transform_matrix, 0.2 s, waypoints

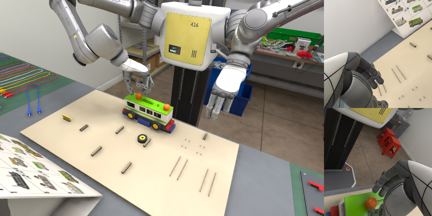R 451 -52 147, 0 1 -100, -72 70 0, 33, tips 14 25 134, 26 74 135, 7 75 135, -11 44 67. L 474 256 185, 0 0 -100, -100 0 0, 33, tips 14 -26 134, 26 -75 135, 7 -75 135, -11 -44 71. Base. Camera 943 293 505, -73 -35 -59, -47 88 6
right matrix: -0.696 -0.718 0.003 0.451 -0.718 0.696 0.006 -0.052 -0.006 0.002 -1.000 0.147; gripper: 0.033; thumb: 0.014 0.025 0.134; index: 0.026 0.074 0.135; middle: 0.007 0.075 0.135; ring: -0.011 0.044 0.067
left matrix: -0.004 -1.000 -0.001 0.474 -1.000 0.004 -0.003 0.256 0.003 0.001 -1.000 0.185; gripper: 0.033; thumb: 0.014 -0.026 0.134; index: 0.026 -0.075 0.135; middle: 0.007 -0.075 0.135; ring: -0.011 -0.044 0.071
base: 0.000 0.000 0.000

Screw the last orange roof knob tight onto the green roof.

right matrix: -0.293 -0.956 0.001 0.451 -0.956 0.293 0.003 -0.051 -0.003 0.000 -1.000 0.147; gripper: 0.034; thumb: 0.014 0.026 0.134; middle: 0.007 0.076 0.135; ring: -0.011 0.044 0.070
left matrix: -0.004 -1.000 -0.002 0.474 -1.000 0.004 -0.005 0.257 0.005 0.002 -1.000 0.184; thumb: 0.015 -0.025 0.134; middle: 0.007 -0.076 0.135; ring: -0.011 -0.043 0.071
